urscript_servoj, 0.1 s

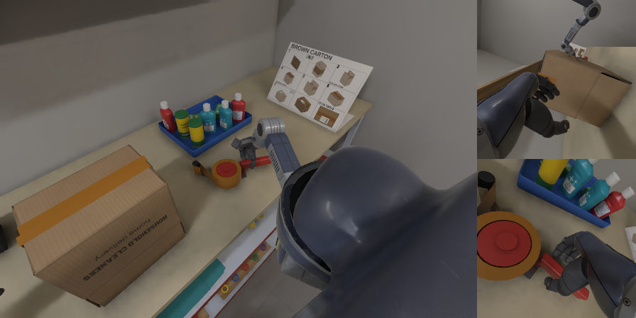R joints 72 34 -39 78 28 -74 -10, 453 -525 38, -9 6 -99, 92 -38 -11, 44, tips 15 17 124, 21 76 125, 4 76 125, -12 76 121, -28 79 109. L joints 60 47 -61 71 119 -87 -115, 506 187 180, 41 -64 -65, 33 77 -55, 52, tips 15 -13 124, 21 -80 125, 4 -80 125, -13 -81 122, -28 -83 109. Torso joints 650. Base. Head -48 46. Camera 87 -60 663, 46 -52 -72, -74 -67 0
servoj([1.2633, 0.5957, -0.6883, 1.3587, 0.4921, -1.2980, -0.1723]) # right
rq_move(138) # right
set_thumb([0.015, 0.017, 0.124]) # right
set_index([0.021, 0.076, 0.125]) # right
set_middle([0.004, 0.076, 0.125]) # right
set_ring([-0.012, 0.076, 0.121]) # right
set_little([-0.028, 0.079, 0.109]) # right
servoj([1.0394, 0.8226, -1.0579, 1.2452, 2.0707, -1.5225, -2.0043]) # left
rq_move(116) # left
set_thumb([0.015, -0.013, 0.124]) # left
set_index([0.021, -0.080, 0.125]) # left
set_middle([0.004, -0.080, 0.125]) # left
set_ring([-0.013, -0.081, 0.122]) # left
set_little([-0.028, -0.083, 0.109]) # left
set_torso([0.650])
set_base([0.000, 0.000, 0.0000])
set_head([-0.8390, 0.8002])

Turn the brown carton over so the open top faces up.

servoj([1.2586, 0.6190, -0.6778, 1.3914, 0.4988, -1.3481, -0.1548]) # right
rq_move(139) # right
set_thumb([0.015, 0.016, 0.124]) # right
set_middle([0.003, 0.076, 0.125]) # right
set_ring([-0.012, 0.077, 0.121]) # right
set_middle([0.004, -0.081, 0.125]) # left
set_ring([-0.012, -0.080, 0.121]) # left
set_base([0.000, 0.000, 0.0002])
set_head([-0.8364, 0.8003])
